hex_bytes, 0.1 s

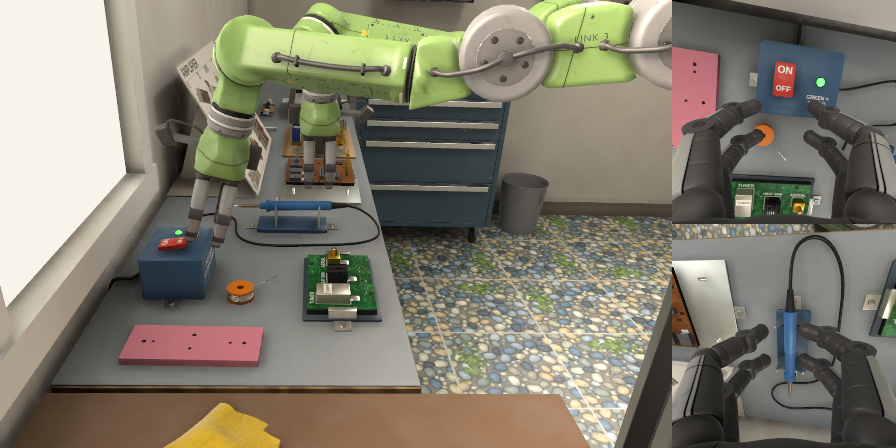R -19 348 954, 0 99 15, 6 15 -99, 30, tips 19 -23 146, 18 23 146, -18 23 146, -18 -23 147. L -175 346 724, -27 96 4, -13 -8 99, 45, tips 19 30 146, 18 -31 146, -18 -30 146, -18 30 146. Base. Camera 453, 2 42 91, 100 -4 0

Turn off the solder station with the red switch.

800800800800800800C198008008008008008008008008008008008008908658307C884285AA46800800800800800800800800800800800800800800800
